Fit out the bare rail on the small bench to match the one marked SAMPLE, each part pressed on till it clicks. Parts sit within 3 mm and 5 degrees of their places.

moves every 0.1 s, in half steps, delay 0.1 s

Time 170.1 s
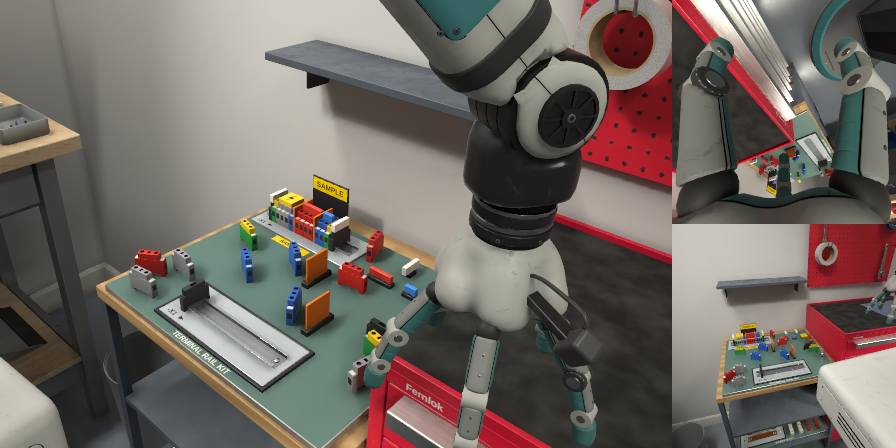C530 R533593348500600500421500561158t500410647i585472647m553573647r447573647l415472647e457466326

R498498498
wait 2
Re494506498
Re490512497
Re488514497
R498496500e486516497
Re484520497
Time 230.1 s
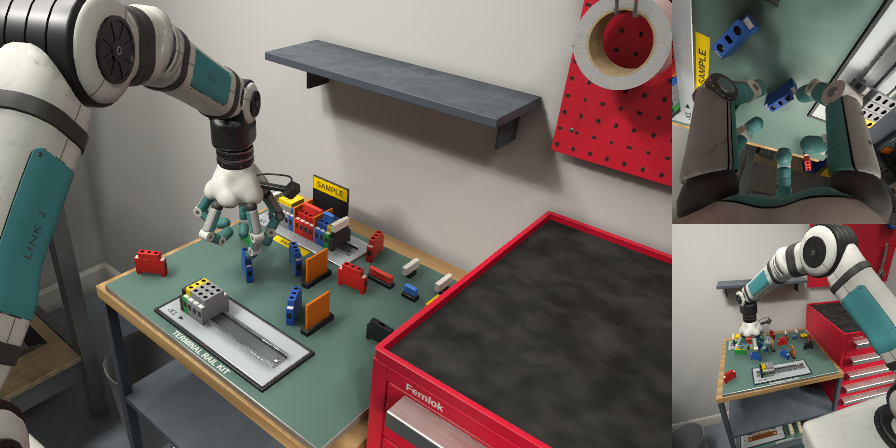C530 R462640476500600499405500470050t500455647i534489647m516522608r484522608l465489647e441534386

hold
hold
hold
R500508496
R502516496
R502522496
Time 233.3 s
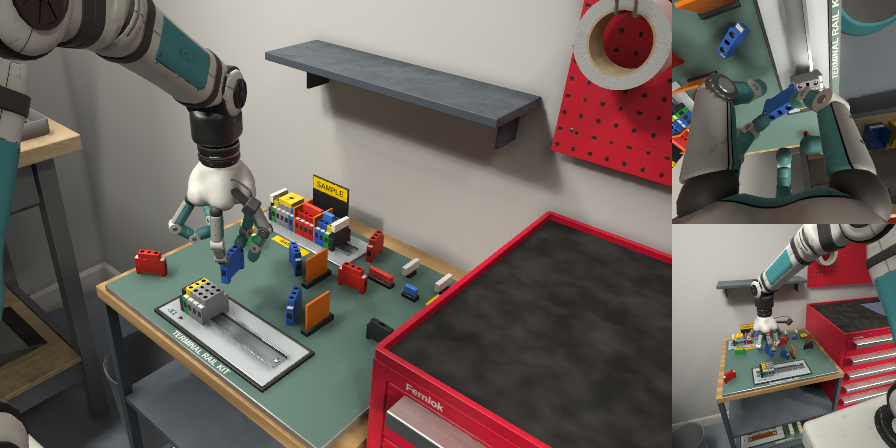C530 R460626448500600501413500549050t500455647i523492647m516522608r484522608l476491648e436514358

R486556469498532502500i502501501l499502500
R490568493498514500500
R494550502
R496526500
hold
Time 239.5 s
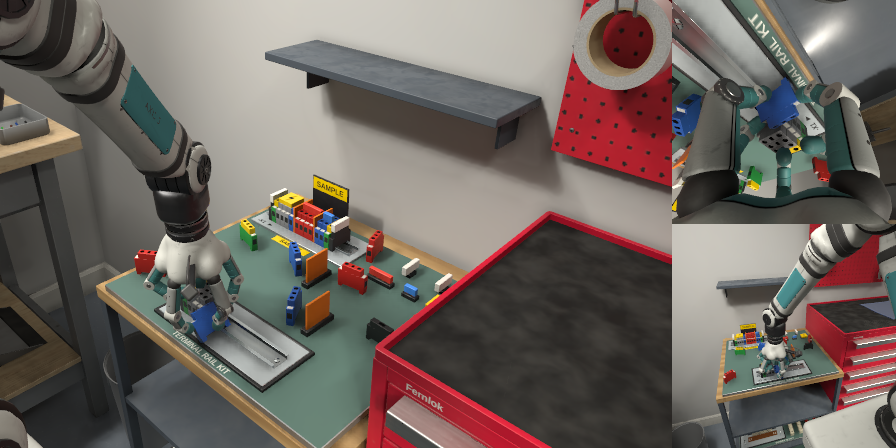C530 R453647437503600508428497570045t500463647i533490648m516522608r484522608l468491648e434514359

R506476494
R504460498
R504444504502500502500
R506436526507500511500
R511438551515498519500
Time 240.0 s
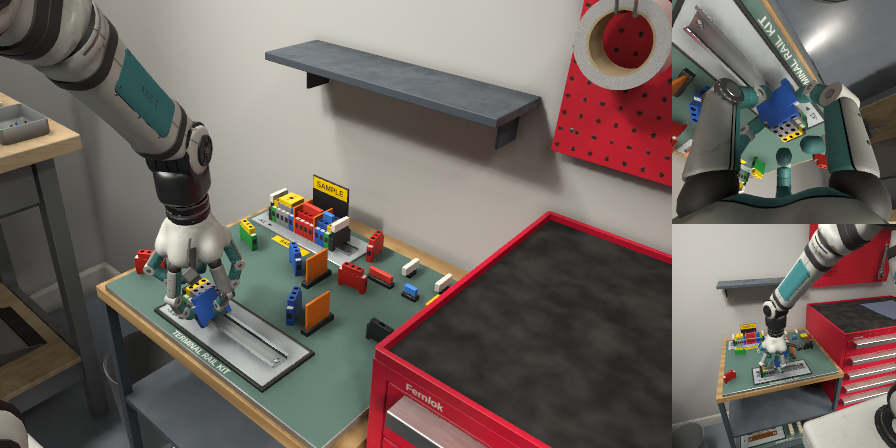C530 R454637438502600509428495569045t500463647i533490648m516522608r484522608l468491648e434512353

R515458571518496525500
R517480581522496530500
R516496587524496532500
R516504589524496532500
R516514587524496532500
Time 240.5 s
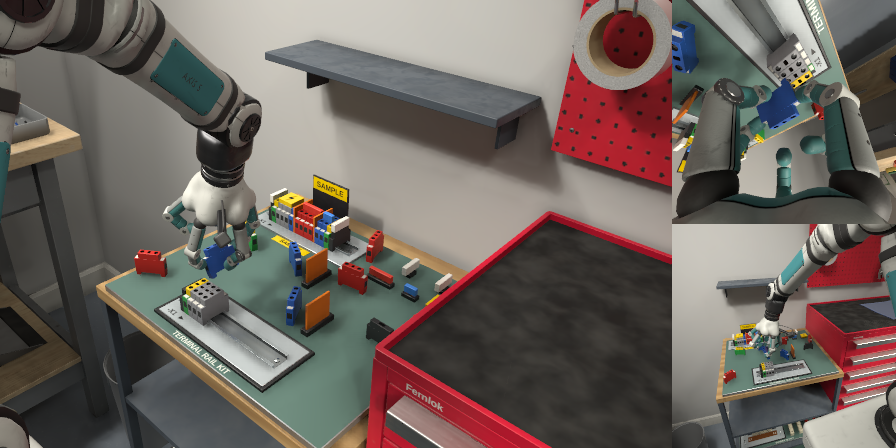C530 R456629459477594526431465564045t500463647i533490648m516522608r484522608l468491648e442518364

R517526581524496530500
R513546569522496526500
R510560557517498521500
R508560537511500515500
R503550518507500509500
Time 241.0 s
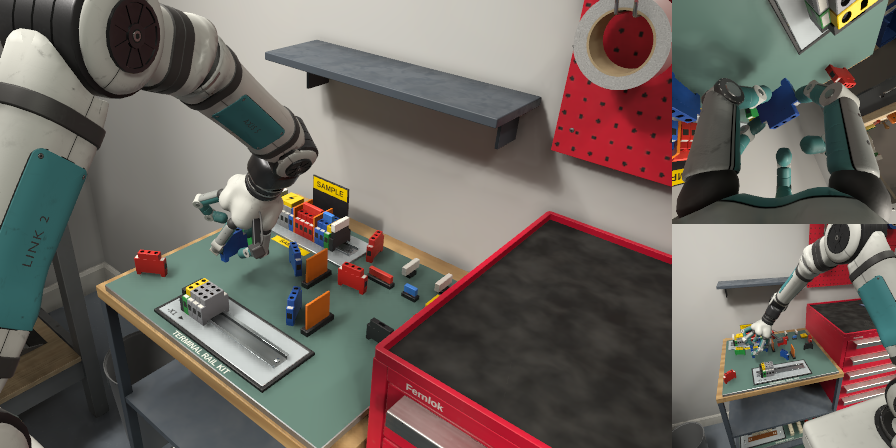C530 R459638478456581539440441554045t500463647i533490648m516522608r484522608l468491648e451529377

R500530504
hold
hold
hold
hold
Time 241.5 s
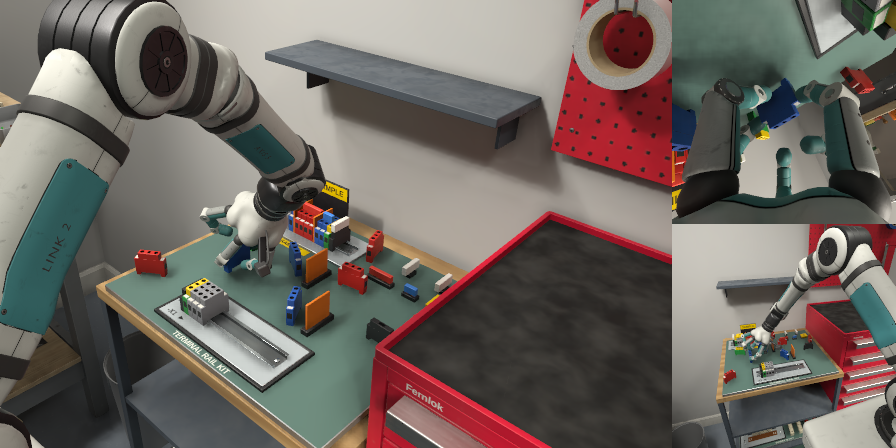C530 R459645481453578541442438552045t500463647i533490648m516522608r484522608l468491648e454534382

R500502498
R500506498498500500500
R500506498
R500504498
R500502498
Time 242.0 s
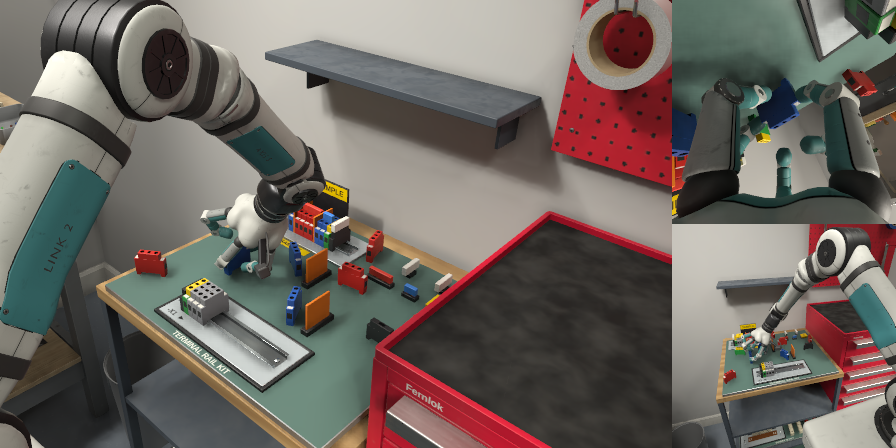C530 R459647481453579541442438553045t500463647i533490648m516522608r484522608l468491648e454535382

R500502498
hold
hold
Ri505498500l495498500
hold
Ri505498500l496498499
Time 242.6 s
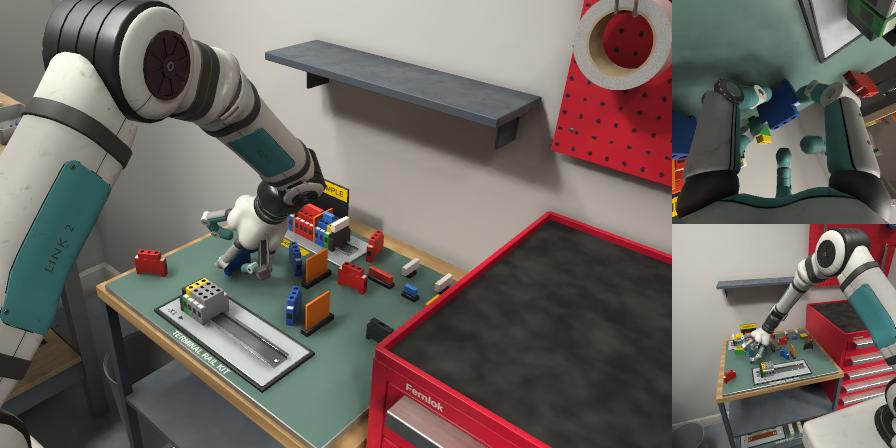C530 R459647481453579541442438553045t500463647i535490648m516522608r484522608l466491647e454535383

Ri504499500l495498499
Ri501499499l497498500
hold
Rl500499500
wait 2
R498492498489500487500
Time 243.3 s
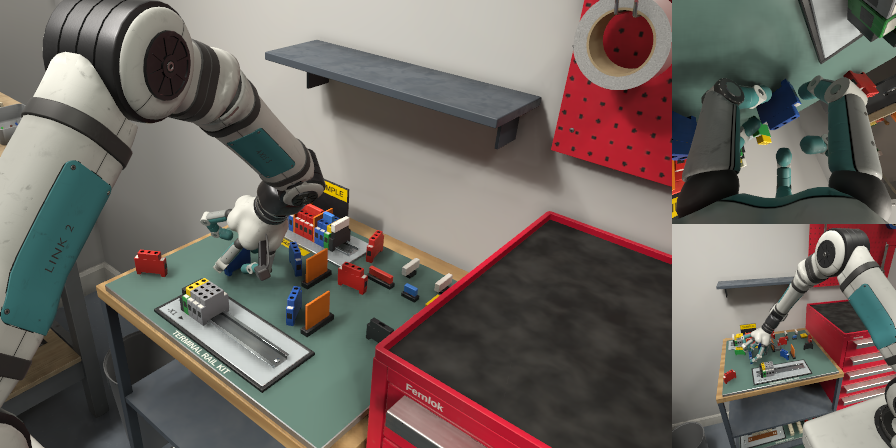C530 R459648481453579541442438553045t500463647i538488647m516522608r484522608l461488647e454535383

R494488500476498474500
R492486503470498466500
R494488504470498464500
R494486504470500462500
R494488504468500464500
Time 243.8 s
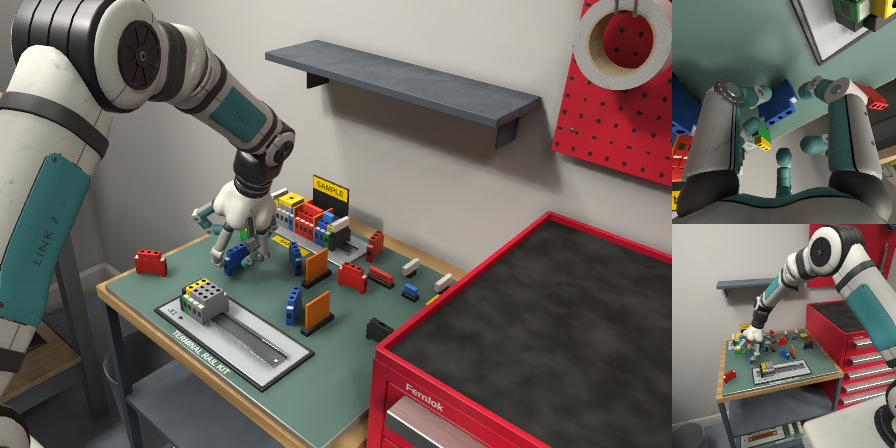C530 R458646481475595521429467562044t500463647i538488647m516522608r484522608l461488647e447534384

R494488504470500466500
R496490502474500468500
R498492500483500479500
hold
hold
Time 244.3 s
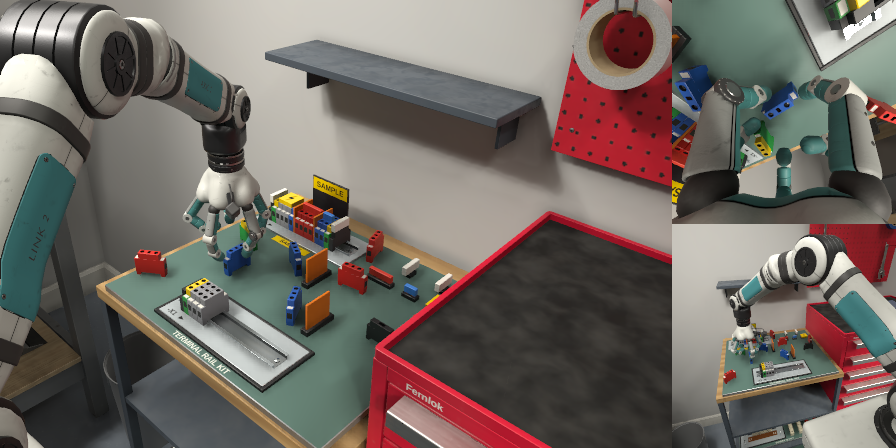C530 R458644482500600500425500566044t500463647i538488647m516522608r484522608l461488647e440538390

hold
R500498498
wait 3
R500500498
R500502498500498500500
R500502498
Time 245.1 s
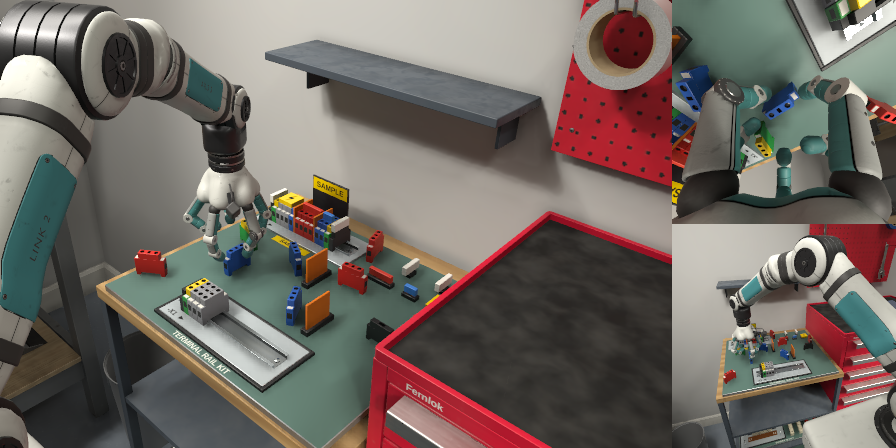C530 R458644482500600500425500566044t500463647i538488647m516522608r484522608l461488647e440539391

hold
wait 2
Ri496501501l504501501
hold
Ri496501501l504501501
Ri496501501l504501501
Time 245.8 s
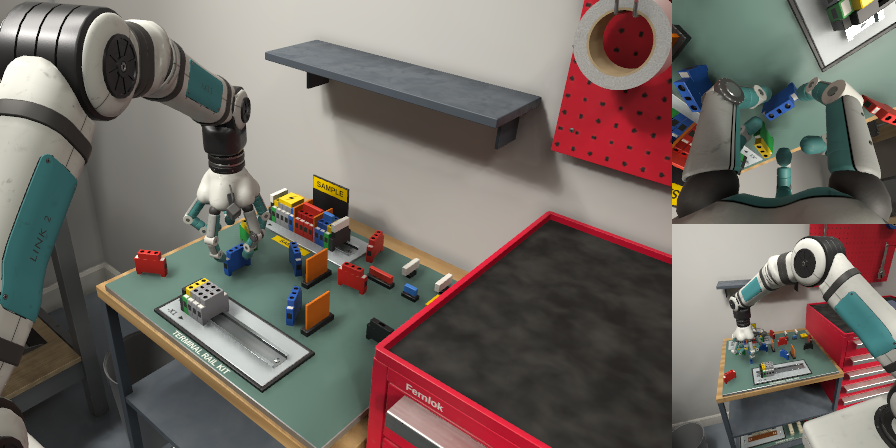C530 R458645482500600500424500565044t500463647i535488648m516522608r484522608l464488648e440539391

Ri496501501l504501501
Ri495502500l505502500
Ri494502500l506502500
Ri494502499l506502499
Ri494502499l506502499
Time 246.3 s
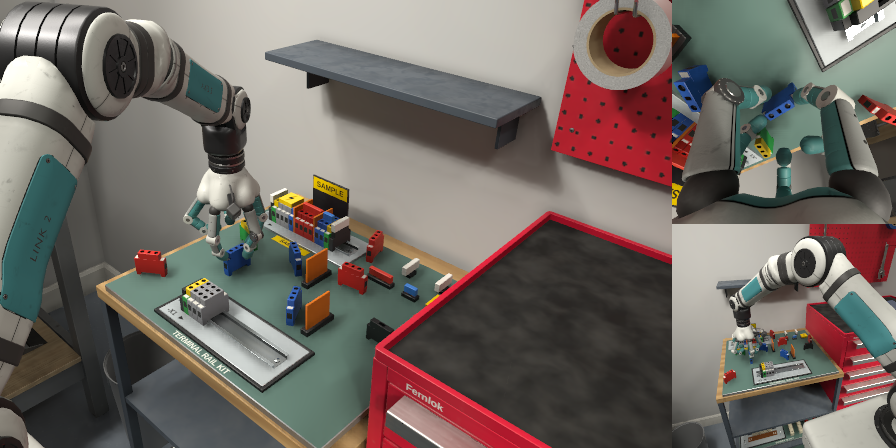C530 R458645482500600500424500565044t500463647i529490648m516522608r484522608l471490648e440539391

Ri493502498l507502498
hold
Ri493502498l507502498
R500494496l507502498
R500476494i492502498l508501497
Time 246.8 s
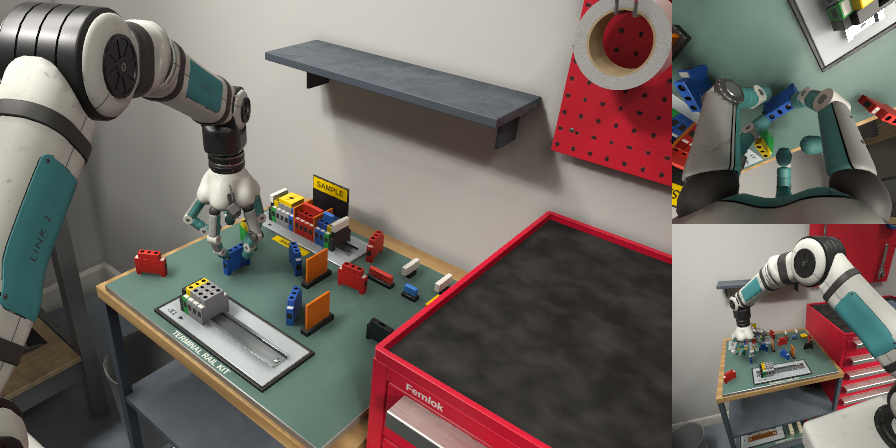C530 R458645482500600500424500565044t500463647i525493648m516522608r484522608l475493648e440539391

R501452488i491501497l509501497
R502424474i490500496l510500496
R503410456i490499496l510499496
R502416434500502500500
R502432412
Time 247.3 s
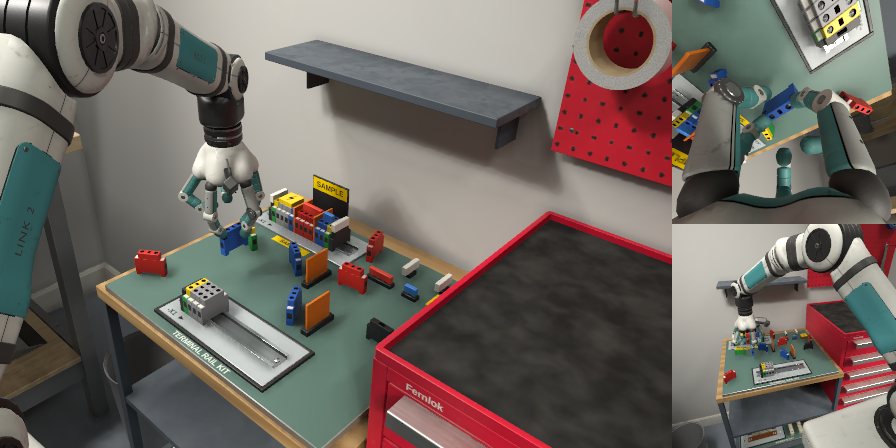C530 R458627473500600500425500566044t500463647i524492648m516522608r484522608l475492648e438528379

R501456398
R501480390
R503506390
R503526398498502500500
R497552430
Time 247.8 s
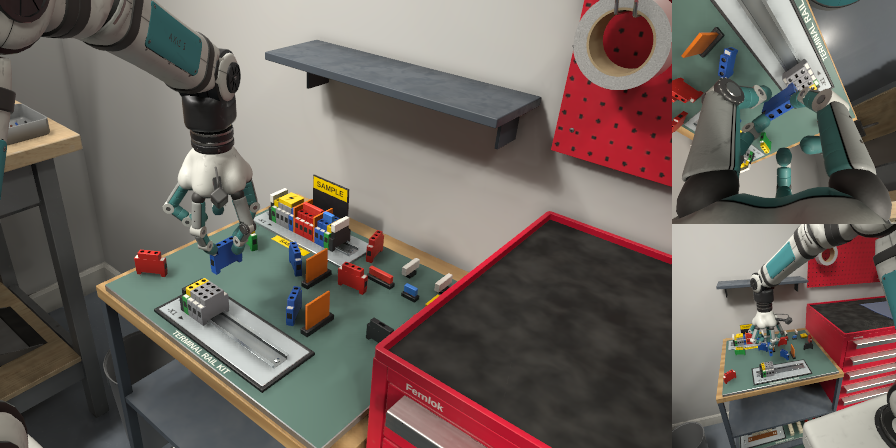C530 R459624446500600500425500566044t500463647i524492648m516522608r484522608l475491648e436514358

R492572465
R491570491
R490552501
R494524502
R498506498502500500500
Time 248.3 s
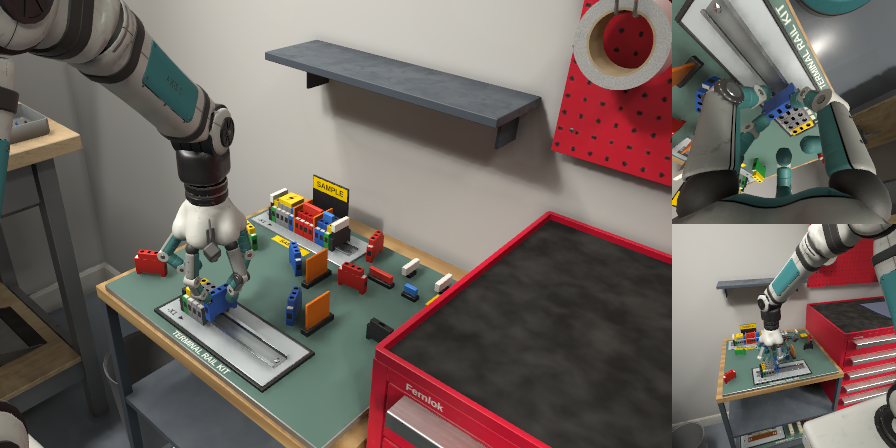C530 R457639442500600499425501567044t500463647i524492648m516522608r484522608l475491648e436516362

hold
hold
hold
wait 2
R496502504500500502500
R493508508500498502500
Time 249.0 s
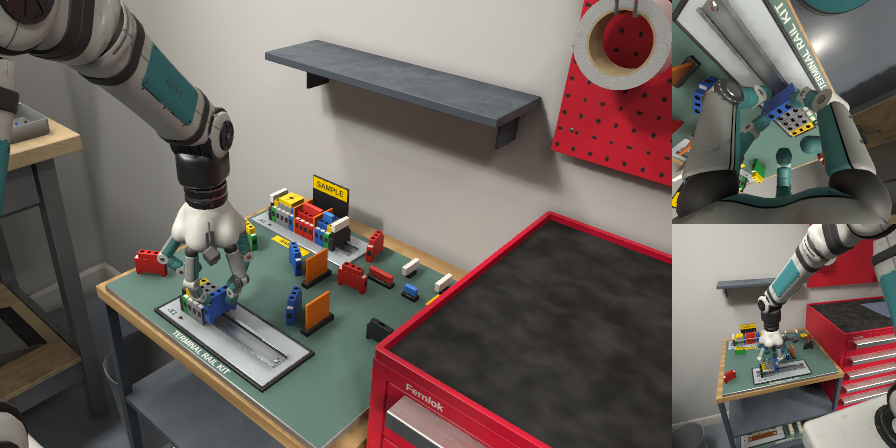C530 R457639442500600500426500567044t500463647i524492648m516522608r484522608l475491648e436516362

R494512506
R498512500
R500514496
R500514496
R500516498
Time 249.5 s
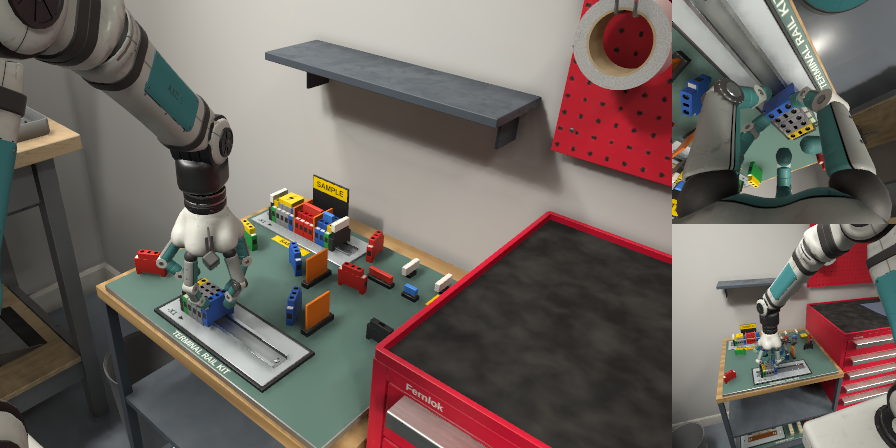C530 R456642443499600500425500566044t500463647i525492648m516522608r484522608l475491648e437518365

R500522498i492500497
R500528496l506500498
R500530496
R500516498
R500500498
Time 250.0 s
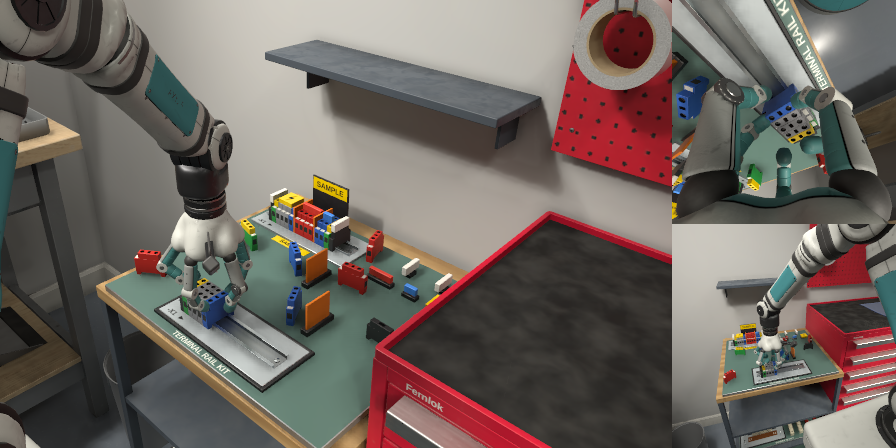C530 R456644443500600500425500566044t500463647i525492646m516522608r484522608l475492646e437518366

R500488498
R502480496
R504472494
R507468492
R504480494500500500500
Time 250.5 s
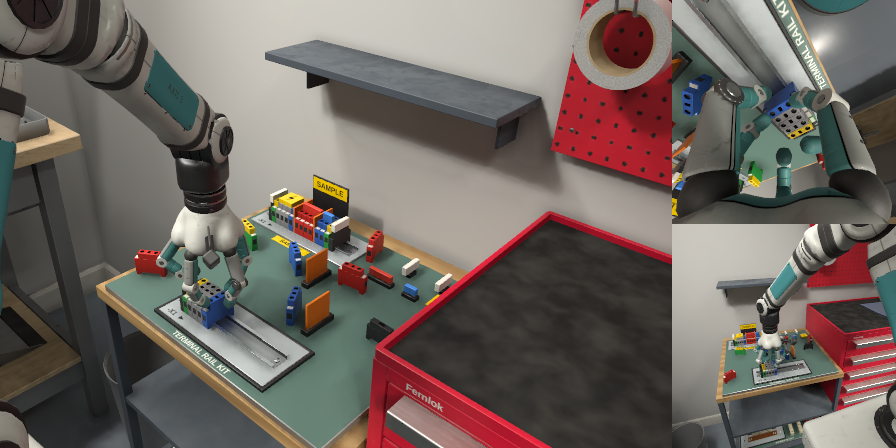C530 R456641443499600500425500566044t500463647i522492647m516522608r484522608l479491646e436517364

hold
R500498498
hold
hold
hold
Rt500491500i505501500l495501500
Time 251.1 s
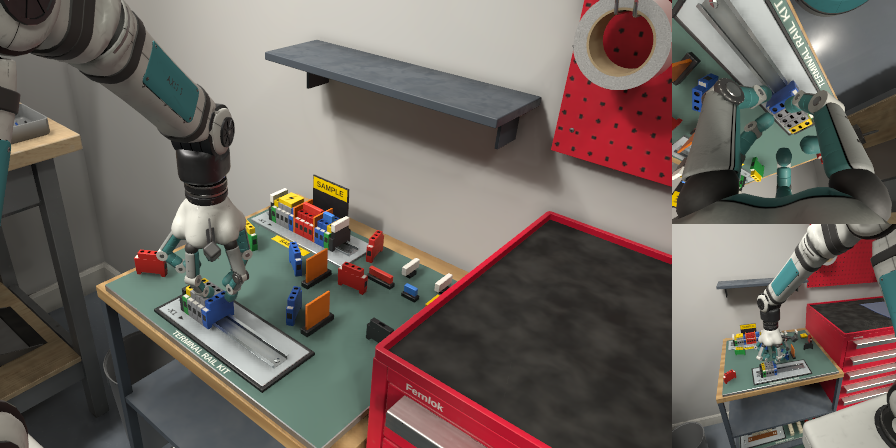C530 R457638443499600499425500566044t500463647i517492645m516522608r484522608l481492645e436516362

Rt500485502
Rt500485502
Rt500485501i504499500l496499500
Rt500485500i504499500l496499500
Rt500485499i505499500l495498500
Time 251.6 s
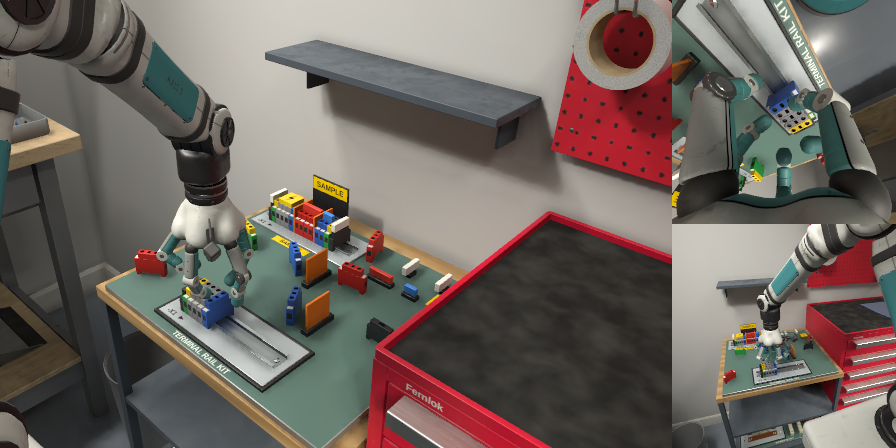C530 R457638443499600499425500566056t500446649i522493645m516522608r484522608l476492645e436516362

Rt500485498i505499500l495498500
Rt500485497i506498501l494498501
Rt500485497i506498501l494498501
Rt500485496i506498501l493498501
Rt500485495i506498501l494498501
